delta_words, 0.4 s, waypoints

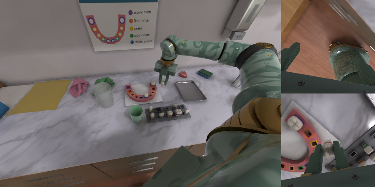R 133 387 482, 0 100 0, 90 0 -44, 23. L -457 452 -42, 0 100 0, 79 0 62, 110. Base. Head -38 45. Camera 508, 0 71 71, 100 0 0

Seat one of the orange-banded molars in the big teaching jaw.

R left 33 down 2 away 30 ccw 16 close 8 L right 0 B500500500 E501500
